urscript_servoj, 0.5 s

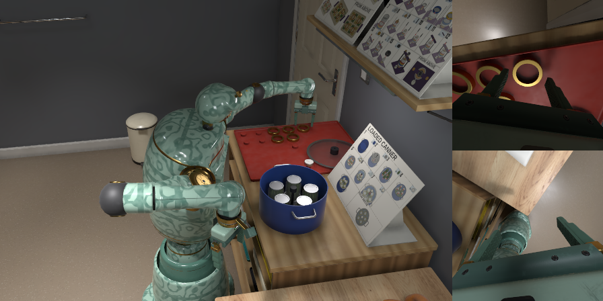R joints 66 136 -38 141 -87 101 -168, 229 -419 195, 0 0 -100, -48 -88 0, 110. L joints 105 64 -100 42 129 -103 93, 516 645 44, 0 -1 -100, 99 -13 0, 73. Torso joints 231. Base. Camera 319 -1267 1100, -9 83 -54, 99 10 -1
servoj([1.1451, 2.3763, -0.6554, 2.4581, -1.5157, 1.7688, -2.9238]) # right
rq_move(0) # right
servoj([1.8378, 1.1214, -1.7469, 0.7361, 2.2573, -1.8057, 1.6177]) # left
rq_move(86) # left
set_torso([0.231])
set_base([0.000, 0.000, 0.0000])

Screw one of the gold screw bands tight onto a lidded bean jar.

servoj([1.7702, 1.1036, -1.7398, 0.7087, 2.2444, -1.7402, 1.5769]) # left
